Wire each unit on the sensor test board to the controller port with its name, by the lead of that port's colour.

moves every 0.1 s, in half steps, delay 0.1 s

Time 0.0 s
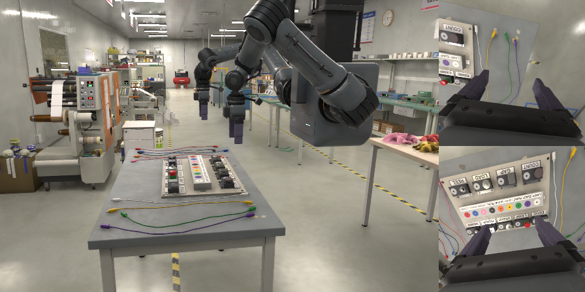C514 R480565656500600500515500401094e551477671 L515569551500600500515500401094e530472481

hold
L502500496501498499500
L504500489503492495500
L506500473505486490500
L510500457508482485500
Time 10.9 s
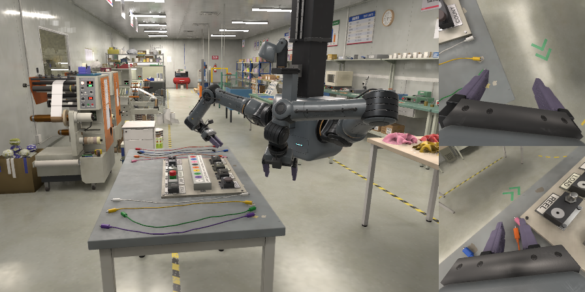C514 R501631763570561463453500412033e489544725 L559604553519587546593500462094e618531496

R500548500
R500530500
R498514501
hold
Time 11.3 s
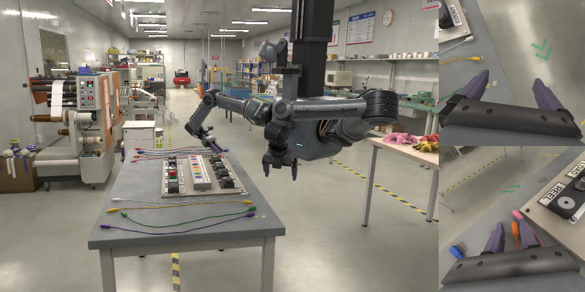C514 R501638763570561463453500412033e490549728 L559604553519587546593500462094e618531496

hold
R500500500
hold
R499500498498498501500
R499502496
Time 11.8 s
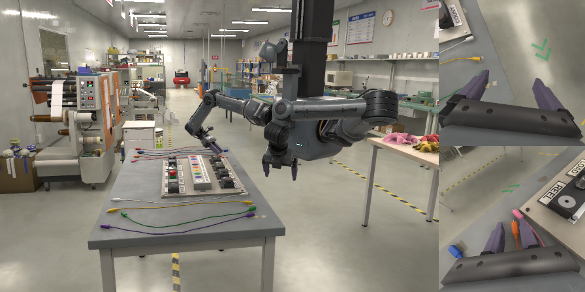C514 R501638763570561463454500411033e490548728 L559604553519587546593500462094e618531496

R501502496500498500500
R501504496
R499508496
R500516500
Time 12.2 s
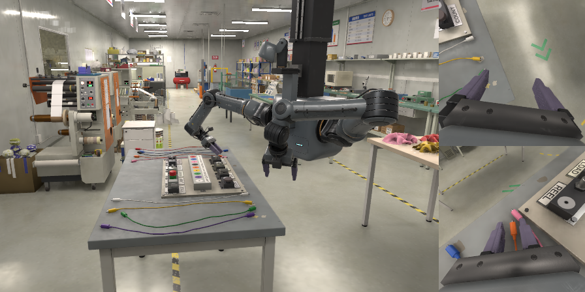C514 R501639762570561464455500411033e490548728 L559604553519587546593500462094e618531496

R500518500
R500516500
R500514500
R500510500
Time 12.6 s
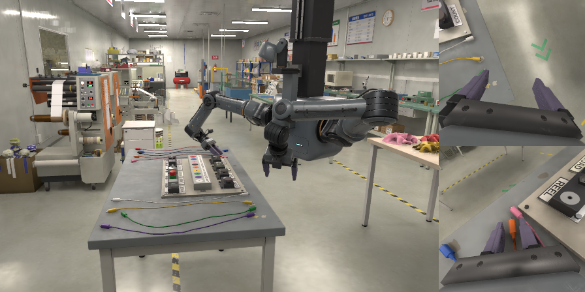C514 R501643762570561464455500411033e490551729 L559604553519587546593500462094e618531496

R500506500
R500506500501498502500
hold
hold
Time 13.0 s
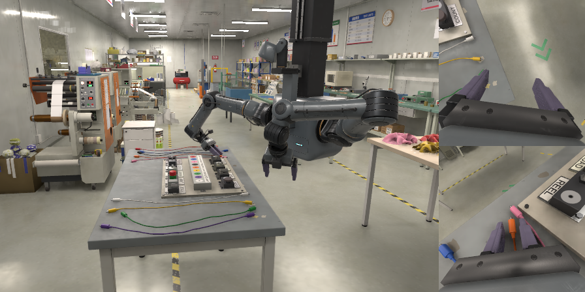C514 R501643762571561464455500411033e490551729 L559604553519587546593500462094e618531496

R500506500501500502467
hold
hold
hold
hold
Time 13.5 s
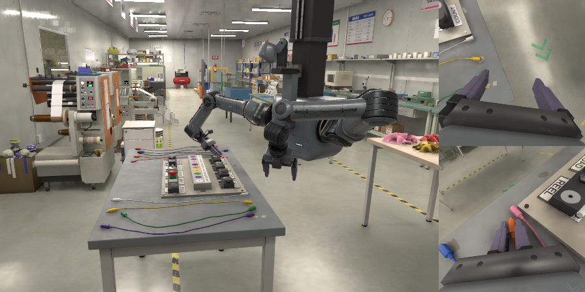C514 R501643762571561464455500411013e490551729 L559604553519587546593500462094e618531496

hold
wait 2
R502502499
R501498497499498503500
R498488492496492508500
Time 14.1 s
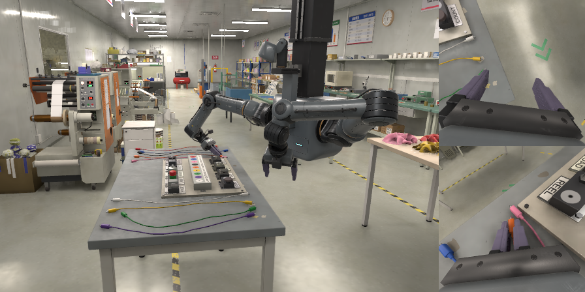C514 R501643761570562464455499411013e490550729 L559604553519587546593500462094e618531496

R494478487494488514500
R490472480491484519500
R490468474488480521500
R487458464486478523500
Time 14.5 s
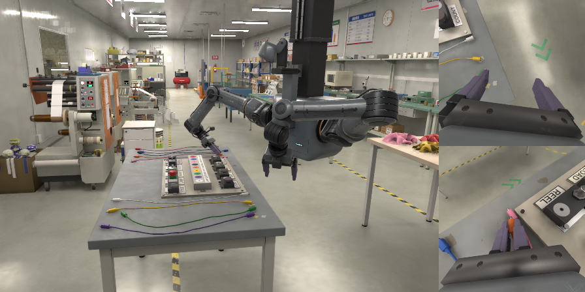C514 R499637757565569469468488406013e497538732 L559604553519587546593500462094e618531496

R482450455487478525500
R479448448487478525500
R478446444487478525500
R478448444487478525500
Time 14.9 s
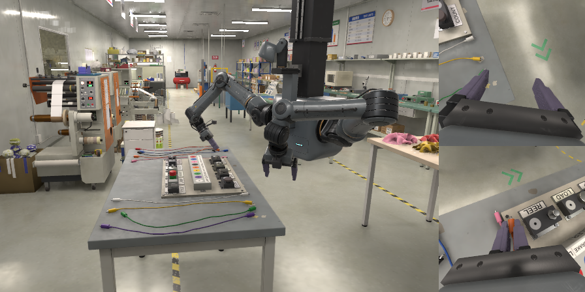C514 R495626746556578472488474404013e510521734 L559604553519587546593500462094e618531496

R480450443488476527500
R480458443488476527500e558452498
R478466442487478525500
R478476442485478526500
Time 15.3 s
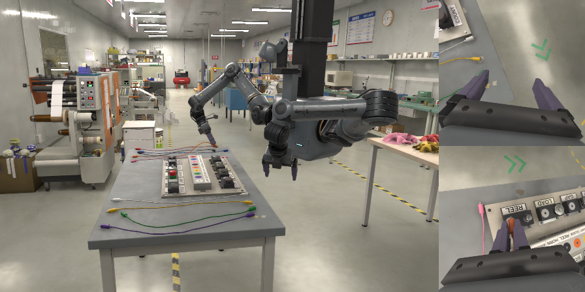C514 R490616734544586474511466407013e523510735 L559604553519587546593500462094e618531496

R478482442485476526500
R478490442487476525500
R478496442488478527500
R478500442486478528500
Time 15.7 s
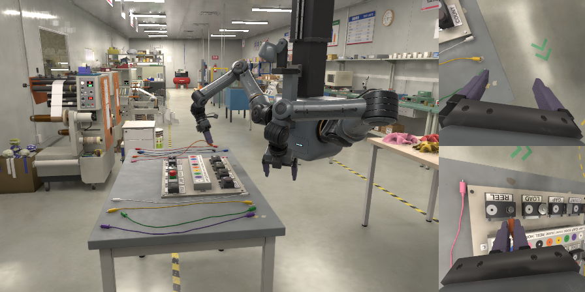C514 R485614721531591472535461415013e532510738 L559604553519587546593500462094e618531496

R478502442485478526500
R477502440487478525500
R477500440488476527500
R479500441488476527500e515510514
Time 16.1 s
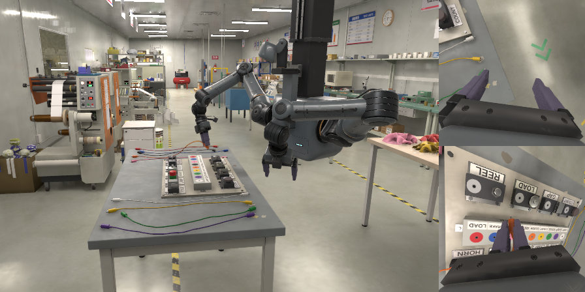C514 R480614708518593467557463427013e537513743 L559604553519587546593500462094e618531496

R479500441485478526500e511512513
R477498440485478526500
R478498442488476527500
R479498441488476527500
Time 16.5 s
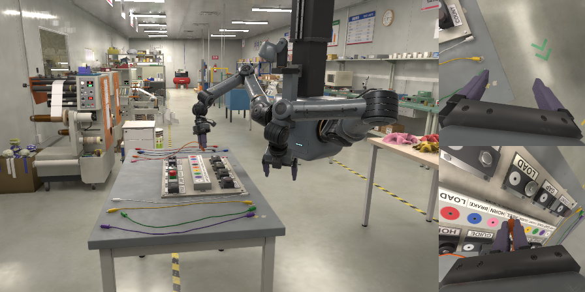C514 R476614694506591460576469443013e538516746 L559604553519587546593500462094e618531496

R479500440488478527500
R479500441488478527500
R481498445486476528500
R482498451485476526500
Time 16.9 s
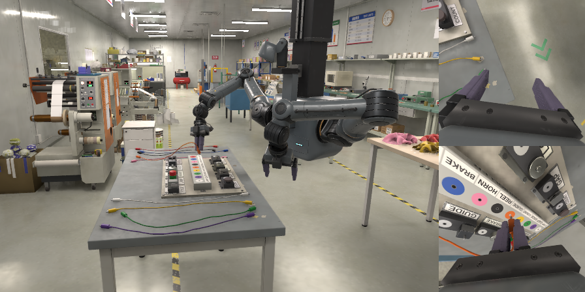C514 R471614681496587451590482461013e537521749 L559604553519587546593500462094e618531496

R485498461487478525500
R490504469487478525500
R493512477488480523500
R496524487493486517500
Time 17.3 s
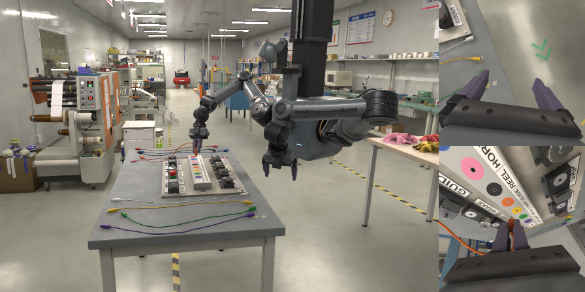C514 R469615674489580442597496478013e536525751 L559604553519587546593500462094e618531496

R498536494497492509500
R500540500
R501538502
R500528500
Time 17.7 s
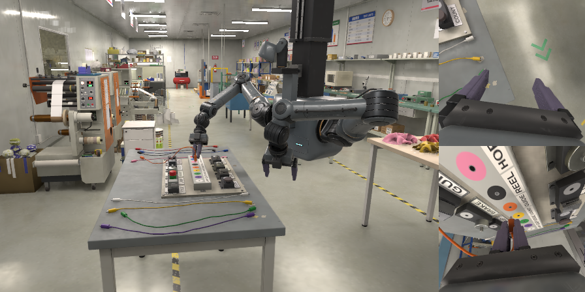C514 R468623673488579440598500481013e533529752 L559604553519587546593500462094e618531496

R500516500
R500508500
hold
hold
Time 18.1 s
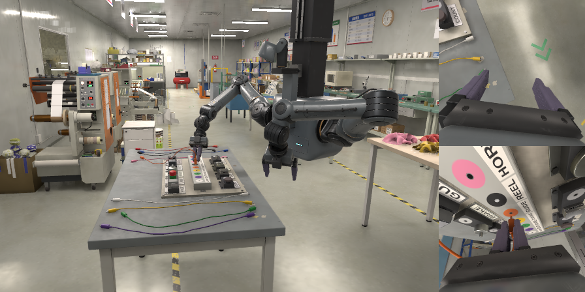C514 R468625673488579440598500481013e532530752 L559604553519587546593500462094e618531496

hold
R501504502496500501500
R501510502494500502500
R500512500
R500512500
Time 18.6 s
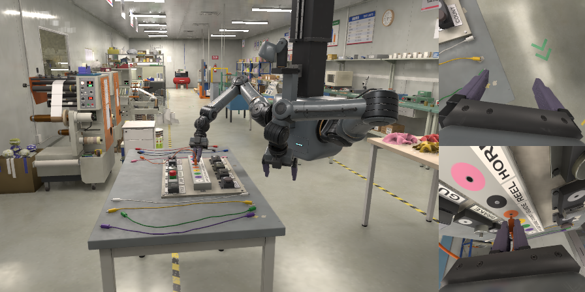C514 R469627674488578438598500481013e532531752 L559604553519587546593500462094e618531496

R501512502
R503510501499500498500
R503512501501502497500
R503516501
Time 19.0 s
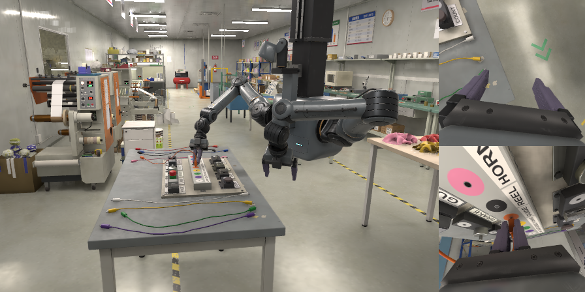C514 R469629673488577437598500481013e531531752 L559604553519587546593500462094e618530496

R504516501504500499500
R506518500503500497500
R507520502499502498500
R509520503496502499500
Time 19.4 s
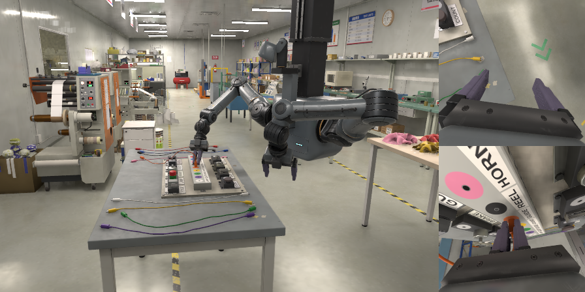C514 R469630673488577437598500481013e530532752 L559604553519587546593500462094e618531496

R509524503504500501500
R509528503513500500500
R509532503517502495500
R511536503517502488500
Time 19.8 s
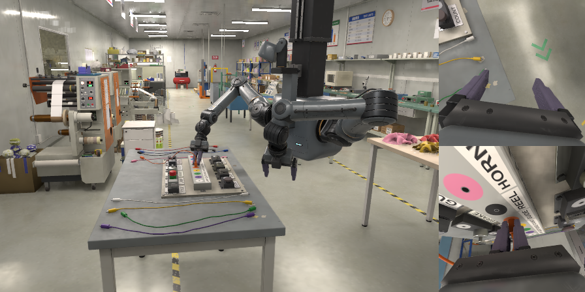C514 R469630673486577437598502481013e530532752 L559604553519587546593500462094e618530496

R511536503510502491500
R510532505503502495500
R505520503503502497500
R501506502506502500500
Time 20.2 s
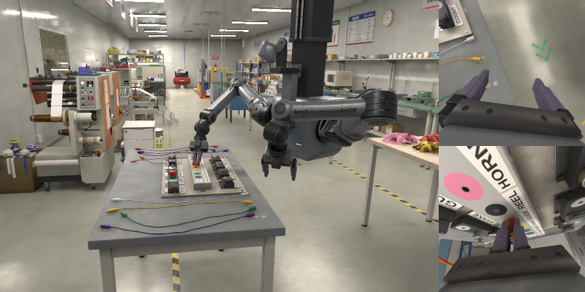C514 R469631673488577437598500481013e530532752 L559604553519587546593500462094e618531496

R501504502
R499504503
hold
hold
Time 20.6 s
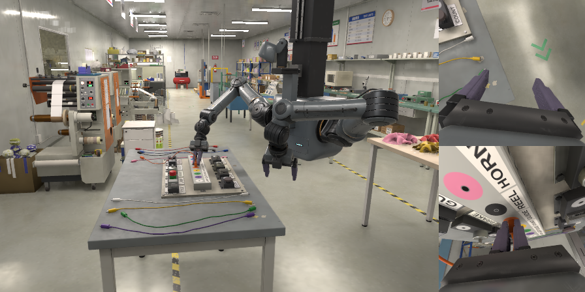C514 R469630673488578439598500481013e530532752 L559604553519587546593500462094e618531496

R499500503
R501496502
hold
hold
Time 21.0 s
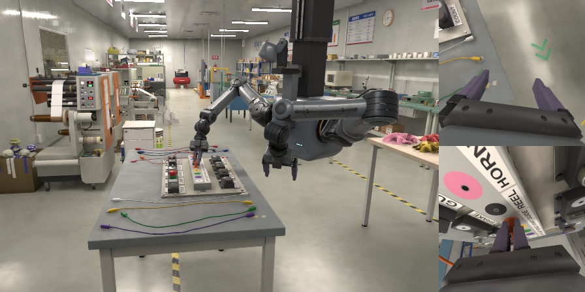C514 R469630673488579440598501480013e530532752 L559604553519587546593500462094e618531496

R501498502500498500511
R500500500
hold
hold
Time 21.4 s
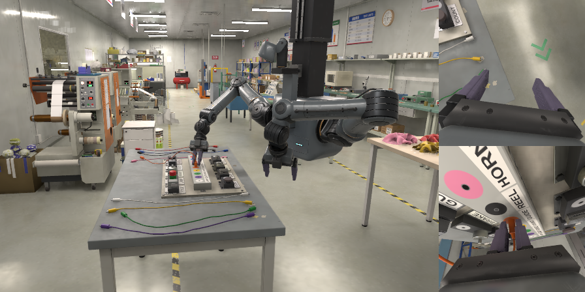C514 R469630673488579440598501481024e529532752 L559604553519587546593500462094e618530496

hold
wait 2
R501490504
R500476508
R502454514
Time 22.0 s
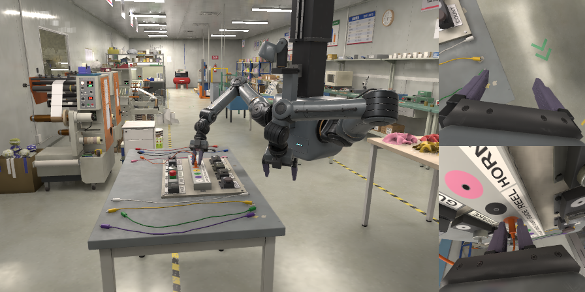C514 R469629674488579440598501481024e531530752 L559604553519587546593500462094e618531496

R503434516
R503416518
R503410516
R503418510
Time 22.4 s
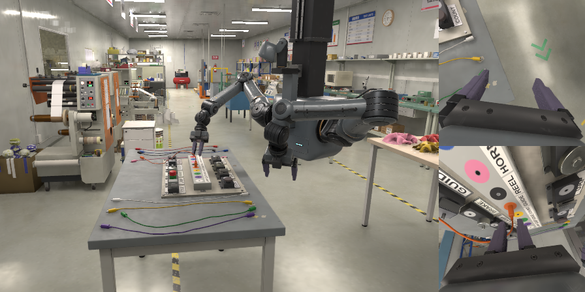C514 R469613677488579440598501481024e542522751 L559604553519587546593500462094e618531496

R501434502
R497464490
R497496482
R496526480
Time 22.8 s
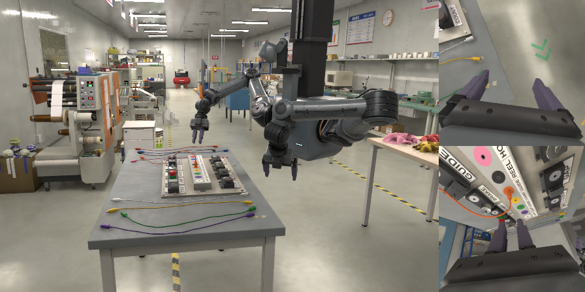C514 R469601677488579440598501481024e545521750 L559604553519587546593500462094e618531496

R497544482
R498542486
R500530492
R499514498
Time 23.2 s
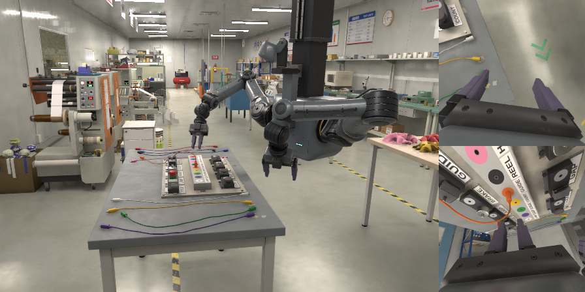C514 R469609673488579440598500481024e540524751 L559604553519587546593500462094e618531496

R500504500
hold
hold
R500496500e499490496 L500496500
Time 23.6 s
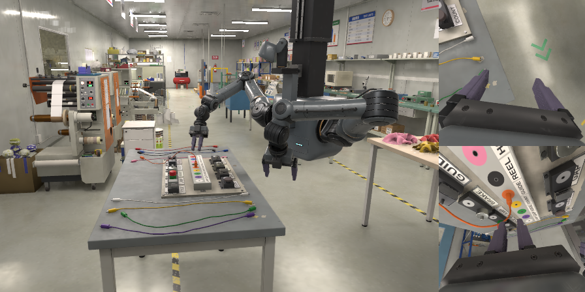C514 R469611673488579440598500481024e539524751 L559604553519587546593500462094e618531496

R500484500e499476496 L500484500e500484500
R500466500e499464498 L500466500e500466500
R500454500e502458499 L500454500e500456500
R500448500e504456499 L500448500e501454502
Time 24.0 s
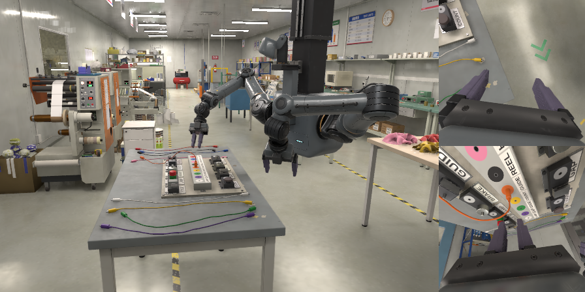C514 R469604673488579440598501481024e540517751 L559597553519587546593500462094e618524496

R500452500e502458499 L500452500e501456502
R500456500e500458500 L500456500e500458500
R500464500e496460499 L500466500e497460499
R500478500e494468500 L500478500e497470499
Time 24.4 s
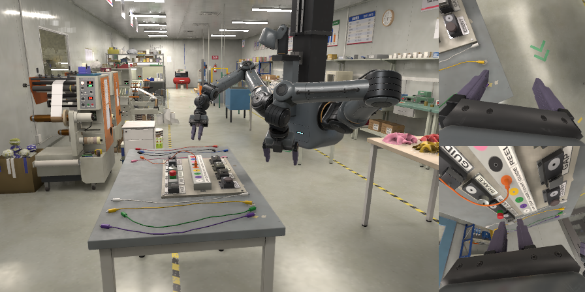C514 R469594673488579440598501481024e540507751 L559587553519587546593500462094e618514496

hold
R500500500 L500500500
hold
hold
